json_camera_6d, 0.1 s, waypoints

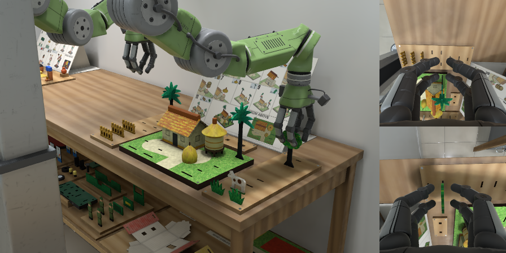R 277 29 1188, 0 94 35, -73 25 -64, 30, tips 19 -23 147, 18 23 147, -18 23 147, -18 -23 147. L -165 -193 1488, 0 94 35, 72 -24 65, 12, tips 18 14 147, 18 -14 147, -18 -14 147, -18 14 147. Base. Camera 535, 0 -93 -35
{"right": {"position": [0.277, 0.029, 1.188], "rotation": [0.686, 0.255, -0.681, -0.727, 0.247, -0.640], "gripper": 0.030, "thumb": [0.019, -0.023, 0.147], "index": [0.018, 0.023, 0.147], "middle": [-0.018, 0.023, 0.147], "ring": [-0.018, -0.023, 0.147]}, "left": {"position": [-0.165, -0.193, 1.488], "rotation": [-0.689, -0.256, 0.678, 0.725, -0.241, 0.646], "gripper": 0.012, "thumb": [0.018, 0.014, 0.147], "index": [0.018, -0.014, 0.147], "middle": [-0.018, -0.014, 0.147], "ring": [-0.018, 0.014, 0.147]}, "base": [0.000, 0.000, 0.000]}

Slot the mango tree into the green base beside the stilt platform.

{"right": {"position": [0.277, 0.029, 1.187], "rotation": [0.686, 0.261, -0.679, -0.727, 0.241, -0.643], "gripper": 0.018, "thumb": [0.019, -0.016, 0.147], "index": [0.018, 0.017, 0.147], "middle": [-0.018, 0.017, 0.147], "ring": [-0.018, -0.017, 0.147]}, "left": {"position": [-0.165, -0.192, 1.488], "rotation": [-0.689, -0.255, 0.678, 0.725, -0.241, 0.645], "gripper": 0.011, "thumb": [0.018, 0.013, 0.146], "index": [0.018, -0.014, 0.147], "middle": [-0.018, -0.014, 0.146], "ring": [-0.018, 0.014, 0.147]}, "base": [0.000, 0.000, 0.000]}
